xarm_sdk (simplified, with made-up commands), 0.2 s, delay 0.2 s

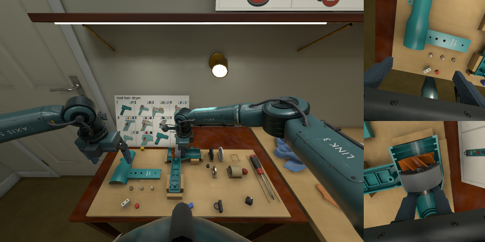R 502 -7 800, 0 0 -100, 100 0 0, 29. L 371 249 915, 1 -1 -100, 0 -100 1, 110. Base. Head 0 38. Camera 116 0 1290, 79 0 -61, 0 -100 0
right.set_servo_cartesian([501.9, -6.6, 800.0, 179.9, -0.1, 89.8])
right.set_gripper_position(223)
left.set_servo_cartesian([371.0, 249.3, 914.9, 179.2, -0.5, 0.2])
left.set_gripper_position(850)
base.move(0.0, 0.0, 0.0)
head.move(0.1, 37.9)

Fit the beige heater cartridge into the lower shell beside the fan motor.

right.set_servo_cartesian([487.8, -45.4, 846.0, 180.0, 0.0, 89.8])
left.set_servo_cartesian([370.9, 249.4, 914.9, 179.1, -0.4, 0.3])
